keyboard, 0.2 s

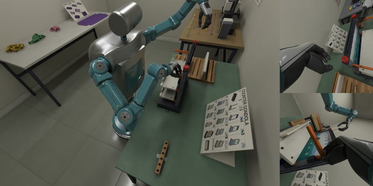R 210 519 612, 62 79 6, 39 -37 84, 5, tips 15 38 124, 24 57 126, 7 57 125. L 417 368 946, 0 100 0, -43 0 90, 18, tips 15 -30 125, 24 -63 125, 6 -64 125. Base. Camera 1600, -4 74 67, 100 5 0

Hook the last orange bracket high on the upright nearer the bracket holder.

R> a1 f2 s2 x5
